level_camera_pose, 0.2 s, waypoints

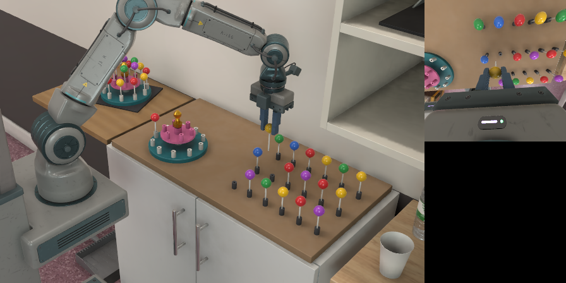R 163 786 1326, 1 100 0, 73 0 -68, 26. Base. Camera 976, 1 53 85, 100 -1 0
R541697582501600500573500432026 B500500500

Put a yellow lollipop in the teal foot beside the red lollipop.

R522692596500600500573500432021
